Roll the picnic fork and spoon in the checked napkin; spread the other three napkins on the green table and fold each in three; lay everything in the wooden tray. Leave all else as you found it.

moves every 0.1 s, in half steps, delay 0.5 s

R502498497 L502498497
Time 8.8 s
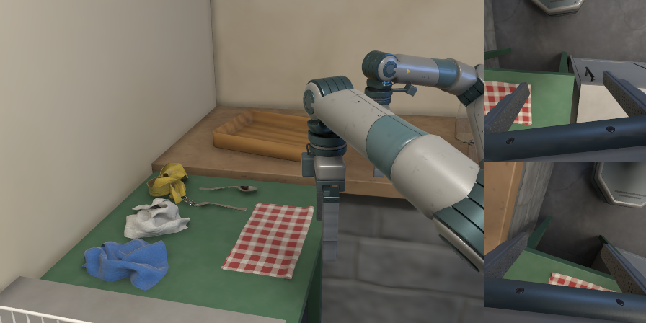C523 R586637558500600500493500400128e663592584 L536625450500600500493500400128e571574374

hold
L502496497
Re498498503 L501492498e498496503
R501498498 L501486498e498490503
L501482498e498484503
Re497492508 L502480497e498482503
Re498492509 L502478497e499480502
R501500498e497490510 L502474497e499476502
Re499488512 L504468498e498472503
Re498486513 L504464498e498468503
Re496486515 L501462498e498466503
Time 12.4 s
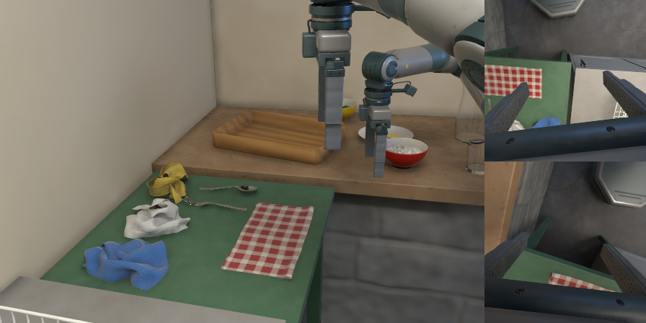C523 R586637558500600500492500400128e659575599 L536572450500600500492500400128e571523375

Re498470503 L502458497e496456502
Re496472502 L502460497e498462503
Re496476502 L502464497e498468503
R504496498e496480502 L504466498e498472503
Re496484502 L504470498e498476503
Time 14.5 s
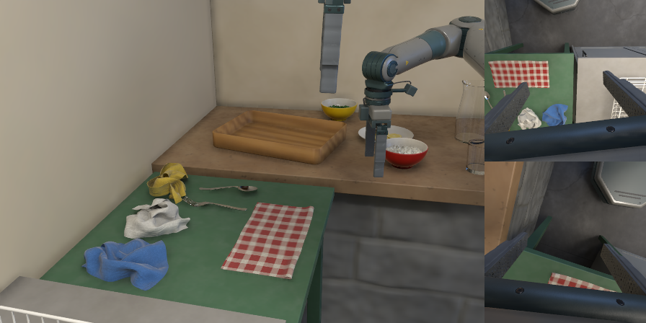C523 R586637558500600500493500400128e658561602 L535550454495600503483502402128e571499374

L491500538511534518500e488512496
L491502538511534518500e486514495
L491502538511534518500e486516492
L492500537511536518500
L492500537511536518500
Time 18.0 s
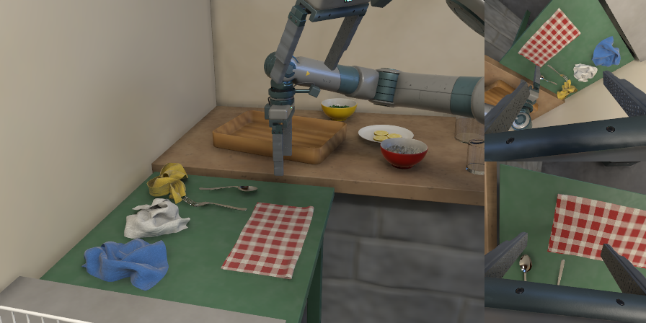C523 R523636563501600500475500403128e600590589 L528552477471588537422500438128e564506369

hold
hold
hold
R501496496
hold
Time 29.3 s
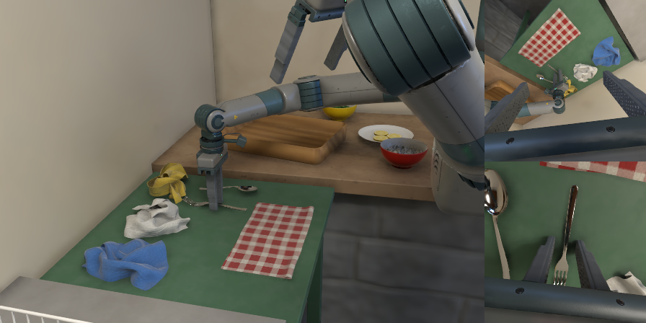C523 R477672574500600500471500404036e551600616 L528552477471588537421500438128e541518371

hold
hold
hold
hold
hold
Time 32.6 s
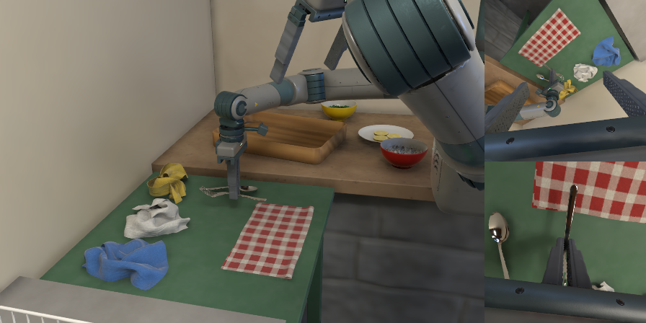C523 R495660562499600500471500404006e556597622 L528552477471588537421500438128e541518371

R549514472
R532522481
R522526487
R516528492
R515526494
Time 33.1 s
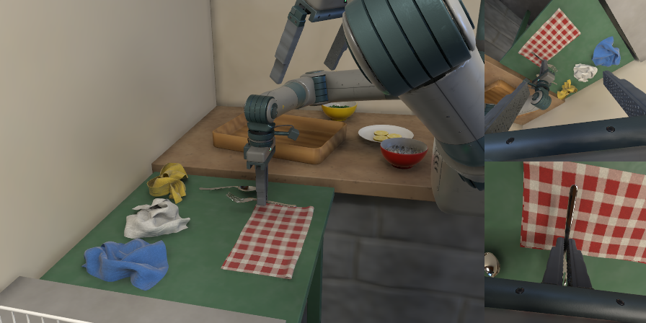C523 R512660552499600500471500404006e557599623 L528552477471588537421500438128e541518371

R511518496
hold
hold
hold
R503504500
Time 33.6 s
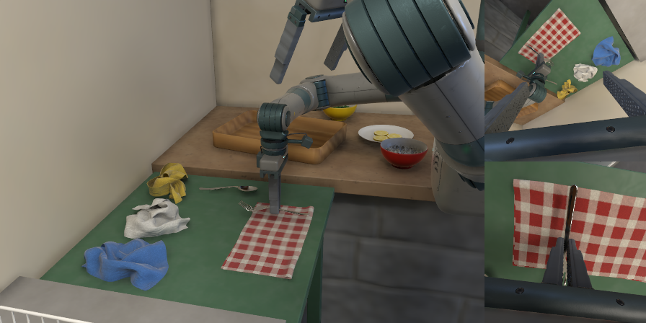C523 R519665548500600500471500404006e558603623 L528552477471588537421500438128e541518371

R503508500
R504512501
R504512501
R504514501
R503514500
hold
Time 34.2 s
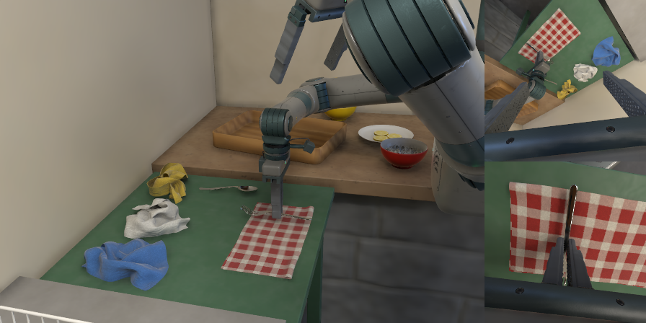C523 R520668547500600500471500404006e558605623 L528552477471588537421500438128e541518371

hold
hold
hold
R504498501500498500523
hold
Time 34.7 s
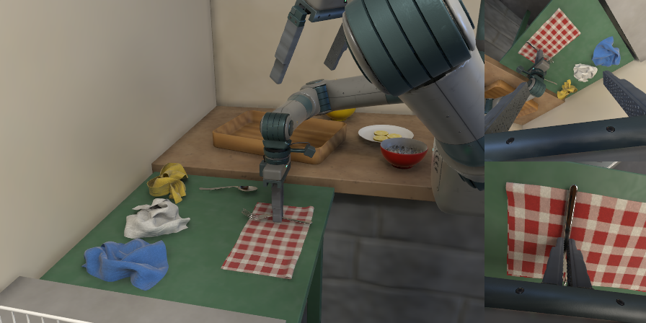C523 R520671547500600500471500404006e559606622 L528552477471588537421500438128e541518371

hold
hold
hold
hold
hold
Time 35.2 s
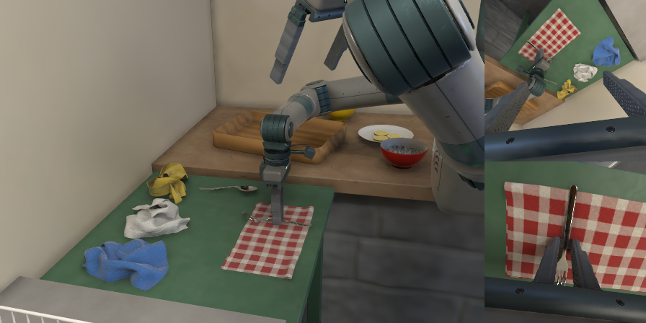C523 R520671547500600500472500404029e559606622 L528552477471588537421500438128e541518371

hold
R500476503
R497456508
R491442516
R485444526
R475456544500498500500
R464468561500496500500
R455482576500494500500
R450492590500494500500
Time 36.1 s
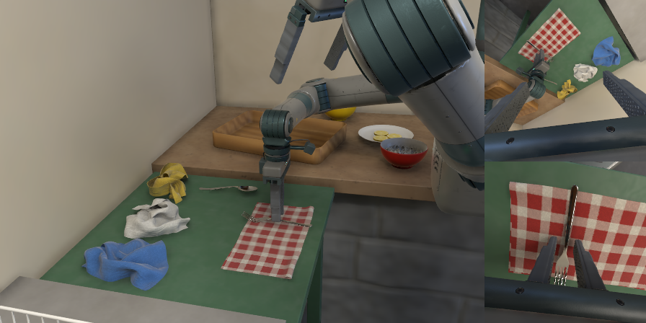C523 R520667548500600500472500404029e558605623 L528552477471588537421500438128e541518371

R445498596500492500500
R442498599500492500500
R444498598500492500500
R444498598502494501500
R445498596500494503500
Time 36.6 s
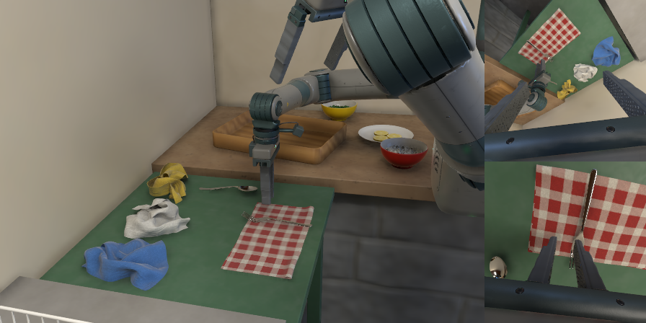C523 R512660560500600500475500403029e562598629 L528552477471588537421500438128e541518371

R445500596500492503500
R447502593502492501500
R452506584502492501500
R458514569
R466524552
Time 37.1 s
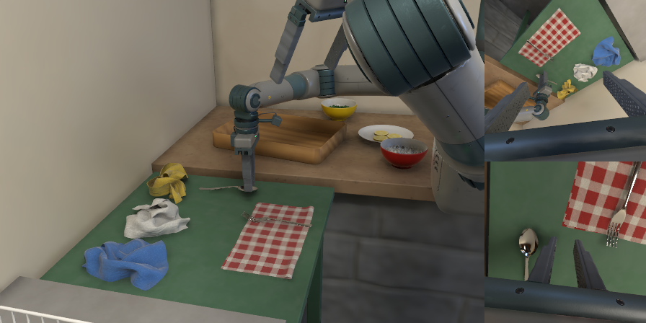C523 R500660579501600500480500402029e566596632 L528552477471588537422500438128e541518371

R475530536
R484534525
R491532516
R496528509
R499522504
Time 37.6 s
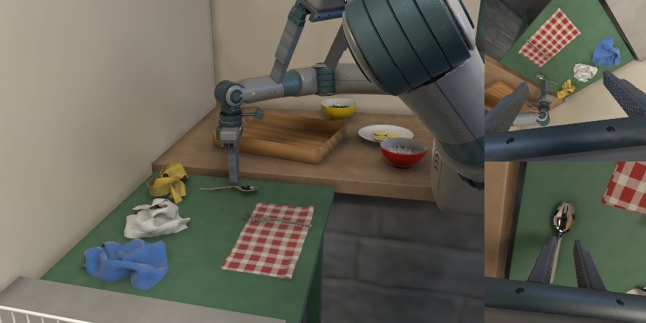C523 R490661597501600499485499401029e566594633 L528552477471588537422500438128e541518371

R500518503
R500516500
R501516498
hold
hold
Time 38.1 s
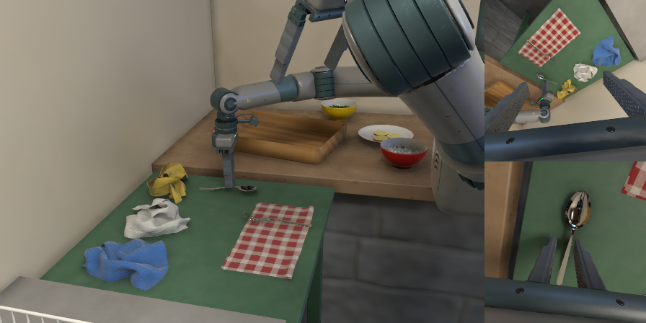C523 R486668601500600500485500401029e566597632 L528552477471588537421500438128e541518371

R503500500
hold
hold
R503496492500508500470
R504496485500512500500
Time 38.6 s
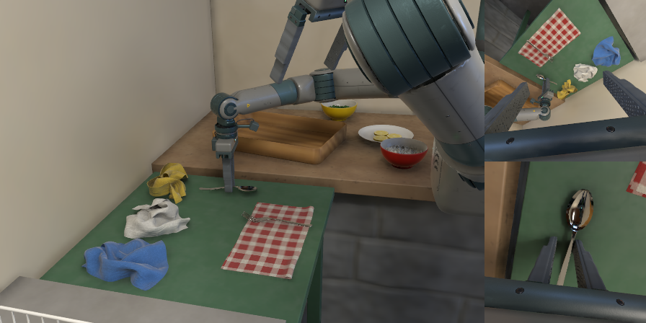C523 R486672601500600500485500401029e566599632 L528552477471588537421500438128e541518371

R504496485500512500500
R502496491
hold
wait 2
R503498500
hold
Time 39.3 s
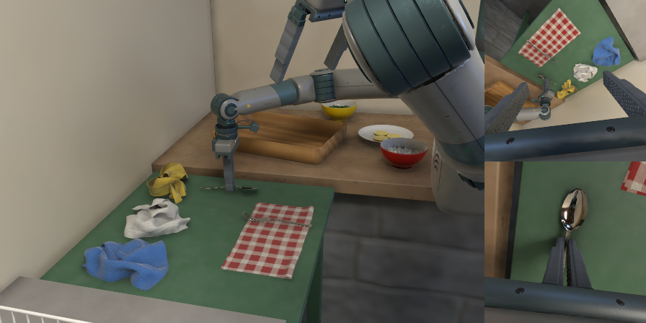C523 R486672599500600500479500402006e565599631 L528552477471588537421500438128e541518371

hold
R504476498
R506454495
R512438487
R520440477
R532452461500502500500
R544466445
R557480431500504500500
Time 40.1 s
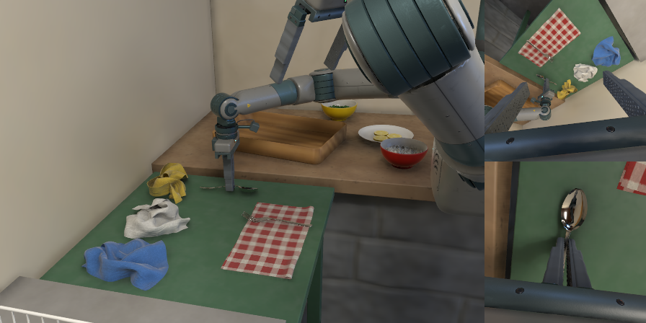C523 R486670599500600500479500402006e565599631 L528552477471588537421500438128e541518371

R565488421498504499500
R569494415498504499500
R571496413498504499500
R572496411
R572496411498504499500
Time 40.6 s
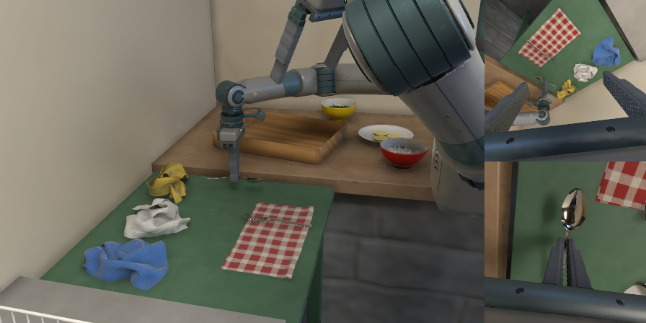C523 R492660592500600500478500402006e566594633 L528552477471588537421500438128e541518371

R570496410498504499500
R571496413
R566498419500504497500
R560502427500504497500
R549508442
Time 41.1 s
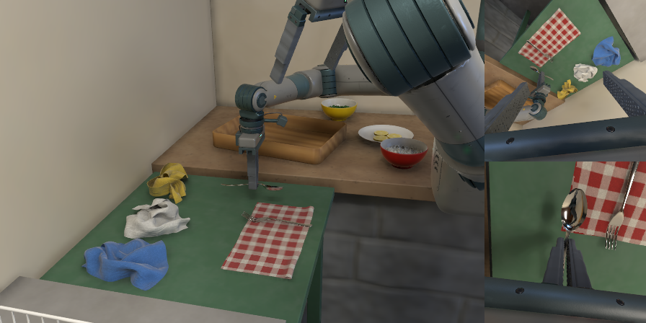C523 R506659574499600500475500403006e567596634 L528552477471588537421500438128e541518371

R539514459
R528518473
R520522483
R517524488
R514524491
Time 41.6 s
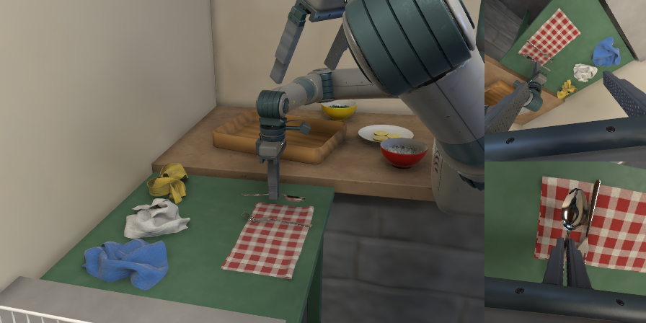C523 R519659557500600500472500404006e564598630 L528552477471588537421500438128e541518371

R510518493
hold
hold
hold
R497494490
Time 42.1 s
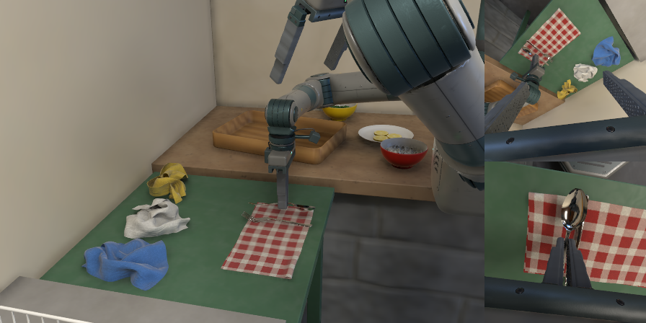C523 R525664552501600500472500404006e562603627 L528552477471588537421500438128e541518371

R493490480
R488490469
R488492463
R487500460
R489506462
R491512468
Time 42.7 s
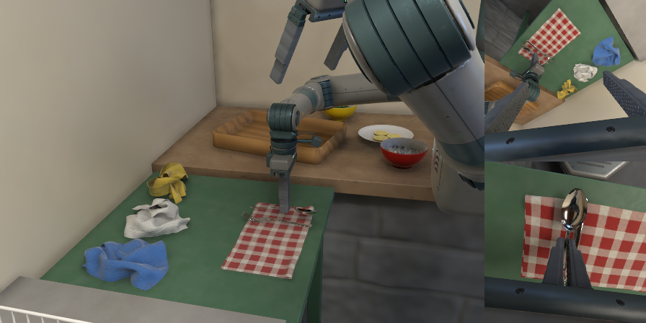C523 R525665551501600500472500404006e562604627 L528552477471588537421500438128e541518371

R494516478499500502500
R497518488
R501518496
R503518500
R503518500
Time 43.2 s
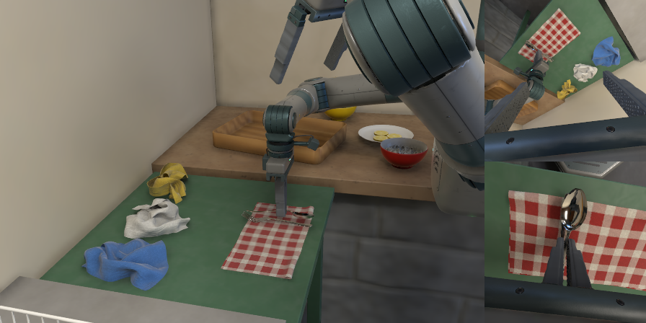C523 R522665543501600500472500404006e555604620 L528552477471588537422500438128e541518371

hold
R502506501
hold
hold
hold
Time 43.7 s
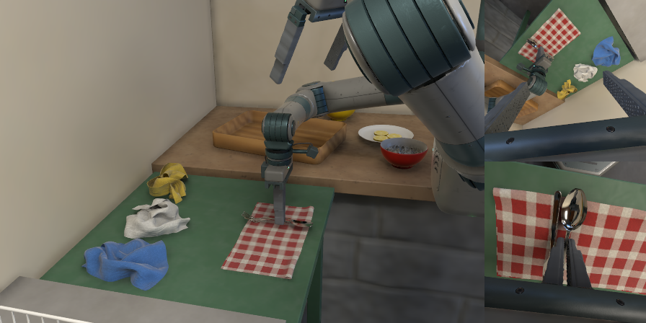C523 R521669541500600500472500404006e555607618 L528552477471588537421500438128e541518371

R503498500500500500510
hold
hold
hold
hold
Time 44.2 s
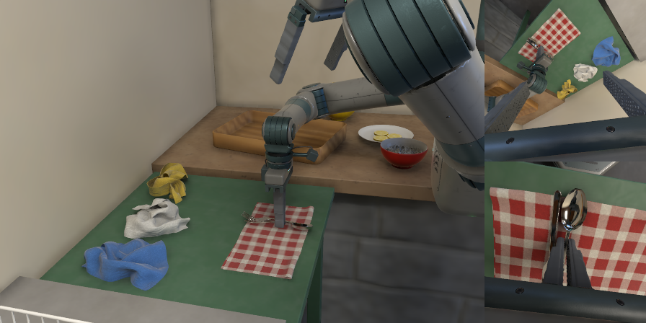C523 R521670541500600500472500404006e556608618 L528552477471588537421500438128e541518371

hold
hold
hold
R502484501
R502470501
R502460501
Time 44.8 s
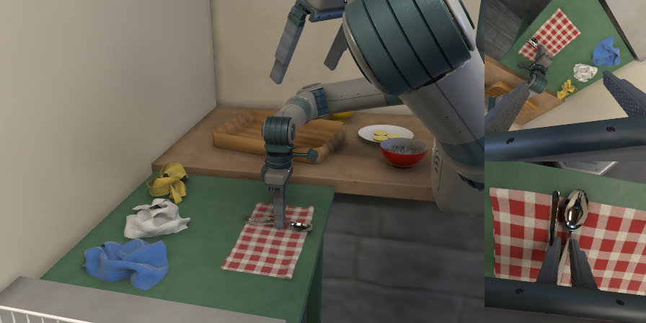C523 R521670541500600500472500404016e555608618 L528552477471588537421500438128e541518371

R504460501
R503470500
hold
hold
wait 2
R506494525500500500524
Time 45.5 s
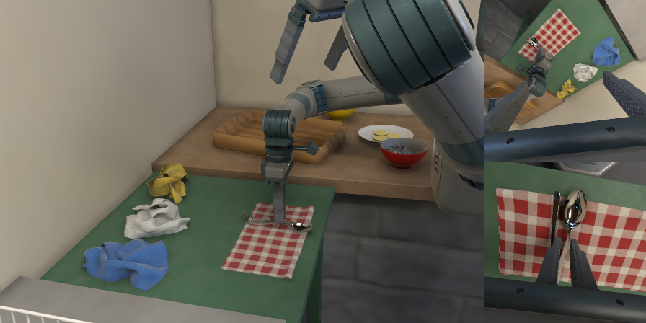C523 R521665541500600500472500404016e555605618 L528552477471588537421500438128e541518371

R508490549
R510486570
R512488577
R513494582
R516502585
R517508583
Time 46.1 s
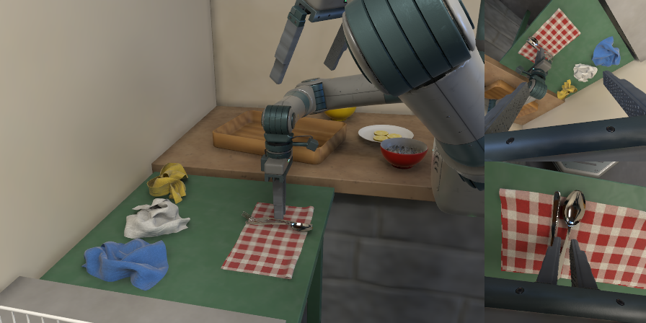C523 R521663541500600500472500404023e555603619 L528552477471588537421500438128e541518371

R518514576
R515518559
R511522541
R506526522
R503526510
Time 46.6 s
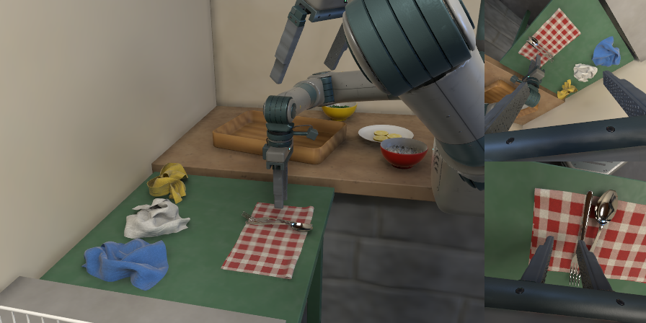C523 R523662559500600499472499404040e568601633 L528552477471588537421500438128e541518371

R503518502
hold
hold
hold
R502504501499500502500
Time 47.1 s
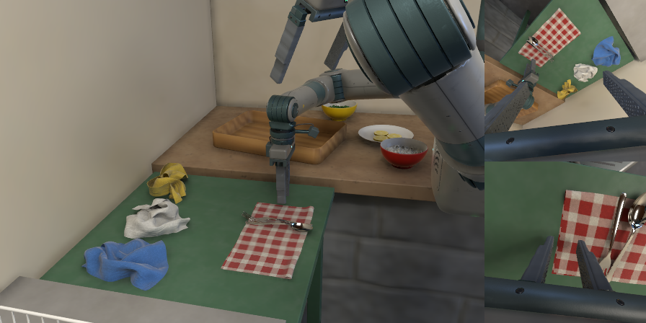C523 R526666569500600499472499404040e575602638 L528552477471588537421500438128e541518371

R500510500496500502500
R500516500493500502500
R501516498493500502500
R503510500
hold
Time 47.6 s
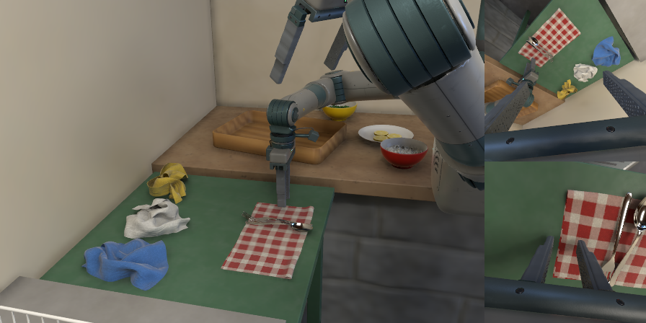C523 R526668569500600500472500404040e575603638 L528552477471588537421500438128e541518371

R503500500
hold
hold
hold
R503502500
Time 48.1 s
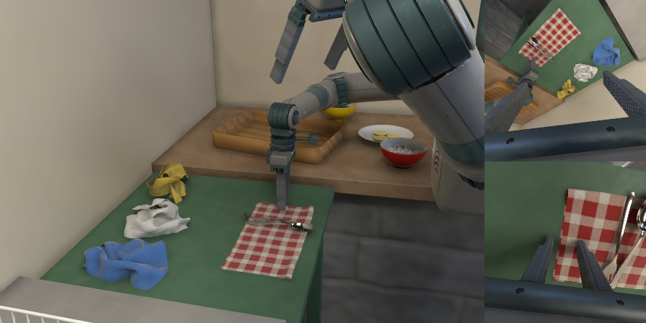C523 R526671569499600496472496404040e578605639 L528552477471588537421500438128e541518371

hold
R501504498
R500504500
R501504498
R502504501
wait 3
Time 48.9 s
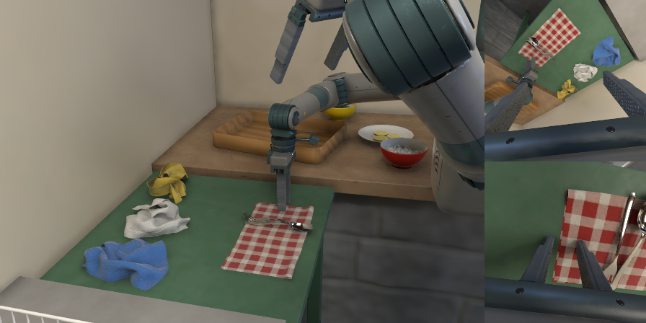C523 R526672569499600496472496404040e578605639 L528552477471588537421500438128e541518371

hold
hold
R503504500497500500488
hold
hold
R501502496
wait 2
